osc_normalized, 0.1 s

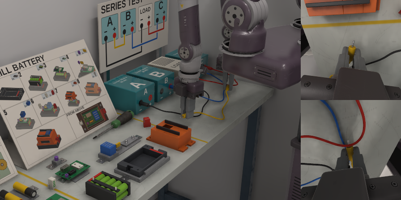R 317 -96 47, -1 -1 -100, -84 -54 1, 12. L 242 212 53, 0 0 -100, 100 -3 0, 12. Base. Camera -736 1294 744, 67 -62 -40, -68 -74 1

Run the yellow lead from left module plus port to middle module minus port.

[0.013, 0.033, 0.135, -0.001, -0.003, 0.095, 0.99, 0.018, -0.007, 0.091, 0.000, -0.005, -0.116, 0.99, 0.000, 0.000, 0.000]
